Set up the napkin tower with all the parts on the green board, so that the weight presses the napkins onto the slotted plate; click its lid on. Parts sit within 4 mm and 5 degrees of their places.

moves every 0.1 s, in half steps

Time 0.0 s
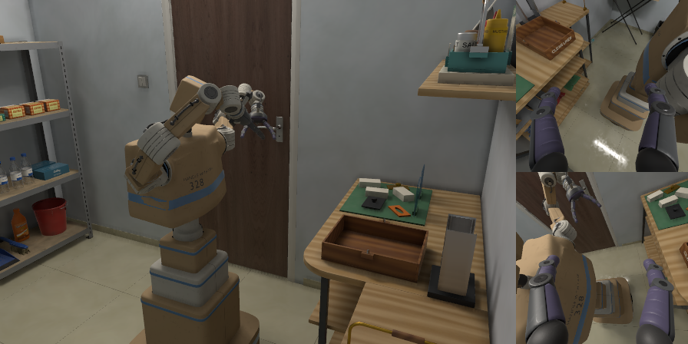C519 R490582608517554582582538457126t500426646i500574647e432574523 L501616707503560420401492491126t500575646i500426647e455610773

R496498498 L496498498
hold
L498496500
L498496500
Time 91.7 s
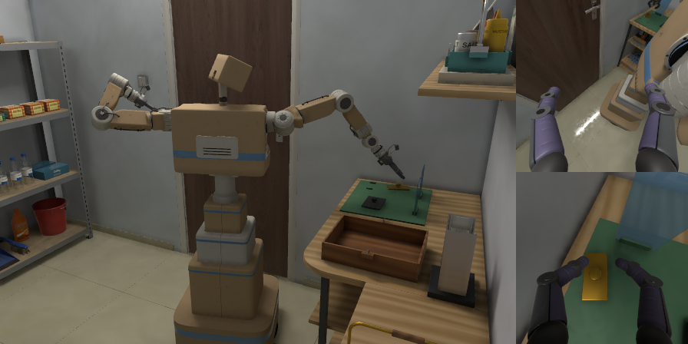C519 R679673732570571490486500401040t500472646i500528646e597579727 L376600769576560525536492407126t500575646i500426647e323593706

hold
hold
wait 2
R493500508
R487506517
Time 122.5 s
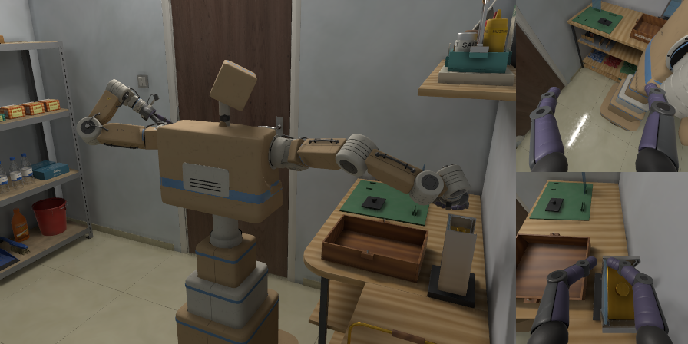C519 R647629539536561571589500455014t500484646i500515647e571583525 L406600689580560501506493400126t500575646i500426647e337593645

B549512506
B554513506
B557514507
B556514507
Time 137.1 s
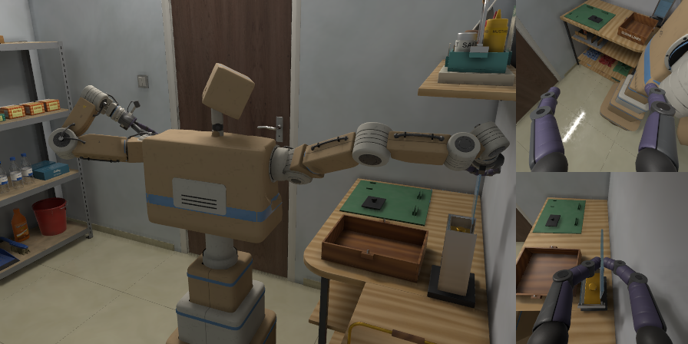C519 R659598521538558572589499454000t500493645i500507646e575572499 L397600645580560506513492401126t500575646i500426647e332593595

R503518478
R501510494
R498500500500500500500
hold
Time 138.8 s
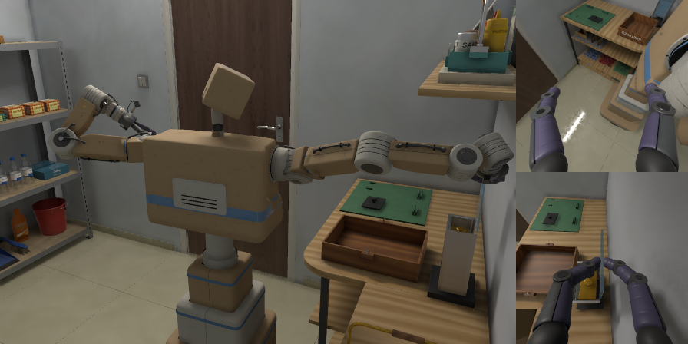C519 R660601518539557572589497454000t500493645i500507646e575575498 L397600645580560506514492401126t500575646i500426647e332593595

R498498502499498496500
R498498502
R498498502501500496500
R498496502499500496500
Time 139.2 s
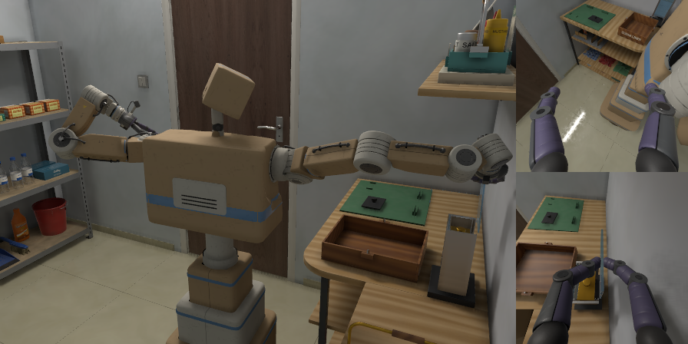C519 R659602518540556572589494455000t500493645i500507646e575575497 L397600645580560506514492401126t500575646i500426647e332593595

hold
R498496502500500498500
hold
hold
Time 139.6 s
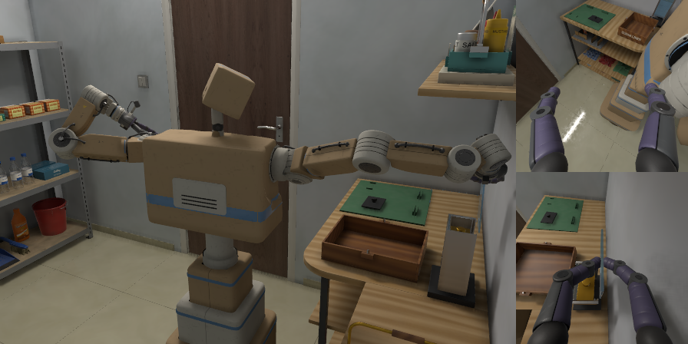C519 R659601518541556572589493455000t500493645i500507646e574574497 L397600645580560506514492401126t500575646i500426647e332593595

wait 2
R498498502500500502500
hold
R500498500499500504500
R500498500501500504500
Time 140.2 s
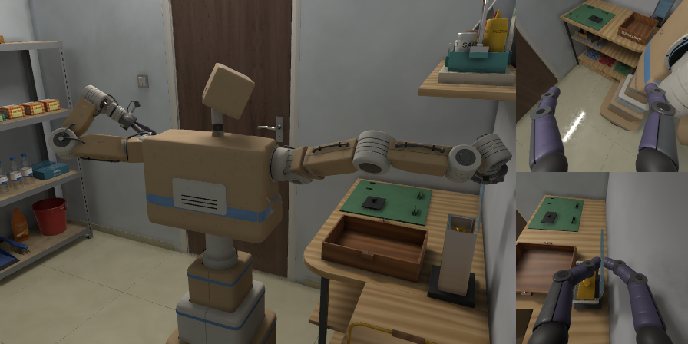C519 R659602518540556572589495455000t500493645i500507646e575574497 L397600645580560506514492401126t500575646i500426647e332593595

R500498502501500504500
R498498502
R498498502499500504500
R498498502
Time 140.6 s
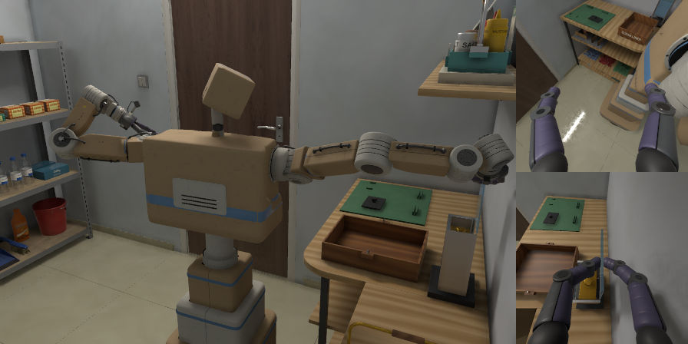C519 R659602518539557573589498455000t500493645i500507646e576575497 L397600645580560506514492401126t500575646i500426647e332593595

R500500502502500502500
R498500502502502502500
R498506502
R498510500
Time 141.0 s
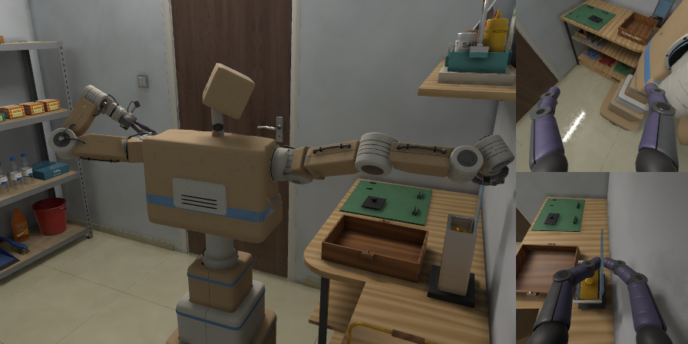C519 R659603518538557573589500454000t500493645i500507646e576576497 L397600645580560506514492401126t500575646i500426647e332593595

R500512502
R500510502
hold
hold
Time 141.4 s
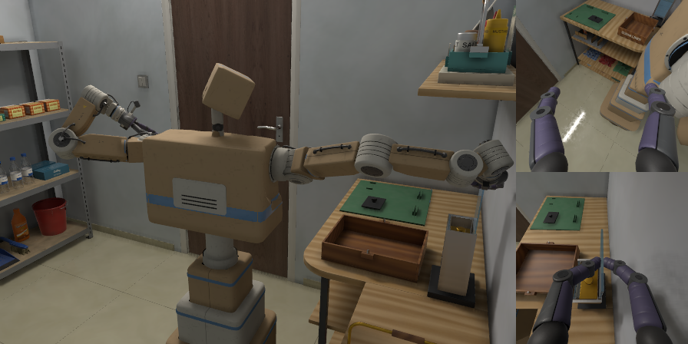C519 R659606518538557573589500454000t500493645i500507646e576576497 L397600645580560506514492401126t500575646i500426647e332593595

R498496502
hold
R498498502
R498510502
R500524502
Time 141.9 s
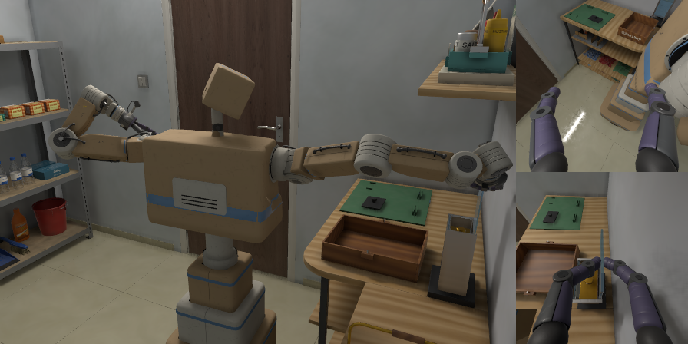C519 R659607518538557573589499454000t500493645i500507646e575576497 L397600645580560506514492401126t500575646i500426647e332593595

R500542502
R500556502
R498564502
R498566500
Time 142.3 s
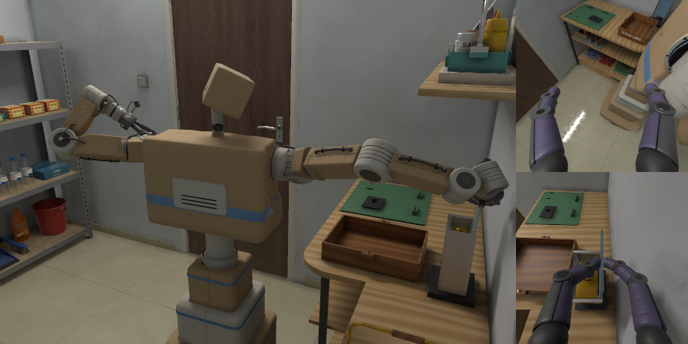C519 R659620518538557573589500454000t500493645i500507646e576580496 L397600645580560506514492401126t500575646i500426647e332593595

R498566500
R500564502
R500560502
R500552502
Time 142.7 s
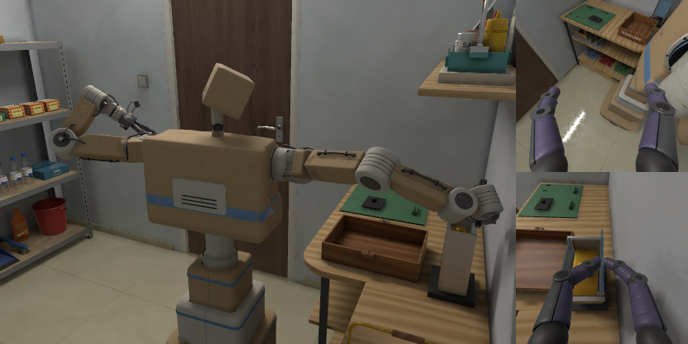C519 R659634518538557573589500454000t500493645i500507646e577585495 L397600645580560506513492401126t500575646i500426647e332593595

R500538500
R498526500
R500516500
R500510502
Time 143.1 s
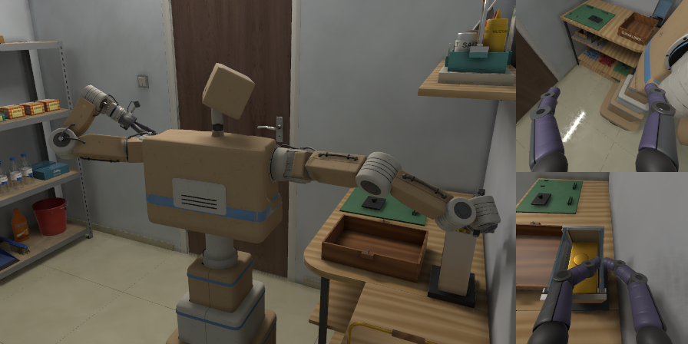C519 R659640518538557573589500454000t500493645i500507646e578588495 L397600645580560506514492401126t500575646i500426647e332593595

R500504502
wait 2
Rt500512494i500481490
Rt500501500i500499500
Rt500498500i500502500
Rt500496500i500504500
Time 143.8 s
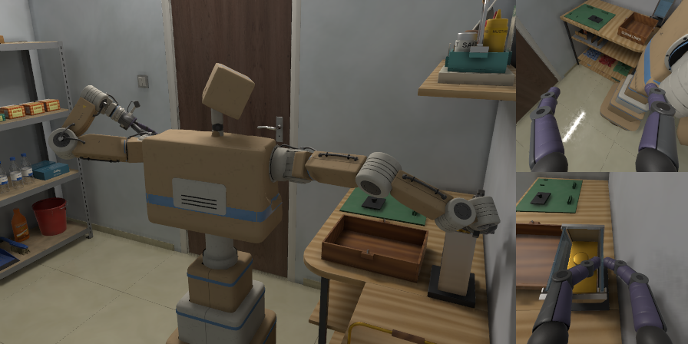C519 R659640518538557573589499454002t500491646i500509646e578588495 L397600645580560506514492401126t500575646i500426647e332593595

Rt500494500i500506500
Rt500493500i500506500
Rt500496500
Ri500502500
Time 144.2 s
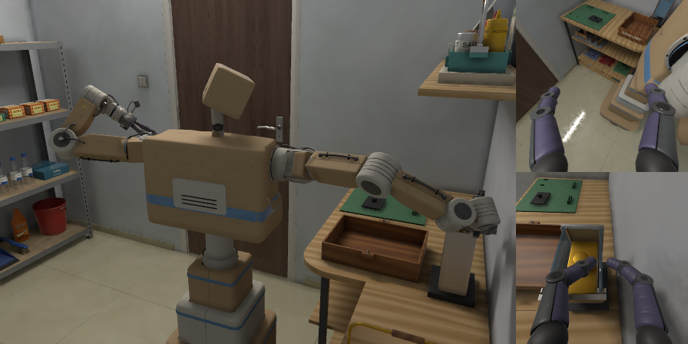C519 R659640518538557573589500454014t500484646i500515646e578588495 L397600645580560506514492401126t500575646i500426647e332593595

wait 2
R498490500
R498482502
R500470502
R500456502
